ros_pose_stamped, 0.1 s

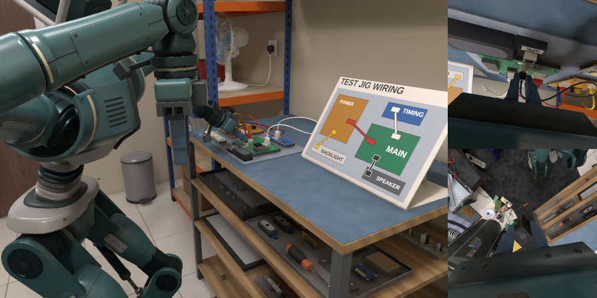R 314 -324 243, 0 0 -100, 0 100 0, 33. L 448 350 50, 67 33 -66, -43 90 1, 13. Base. Camera 385 -826 424, -1 94 -33, 100 -1 -4
right_pose: {position: {x: 0.3137, y: -0.3239, z: 0.2434}, orientation: {x: 0.000, y: -1.000, z: 0.001, w: 0.002}}
right_gripper: {position: 0.0328}
left_pose: {position: {x: 0.4484, y: 0.3499, z: 0.0501}, orientation: {x: -0.200, y: 0.889, z: 0.095, w: 0.401}}
left_gripper: {position: 0.0127}
base: {forward: 0.0000, left: 0.0000, turn_left: 0.000}

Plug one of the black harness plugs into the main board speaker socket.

right_pose: {position: {x: 0.3145, y: -0.3232, z: 0.2435}, orientation: {x: 0.000, y: -1.000, z: 0.001, w: 0.002}}
left_pose: {position: {x: 0.4487, y: 0.3491, z: 0.0417}, orientation: {x: -0.189, y: 0.894, z: 0.119, w: 0.388}}
left_gripper: {position: 0.0000}
base: {forward: 0.0001, left: 0.0000, turn_left: 0.000}
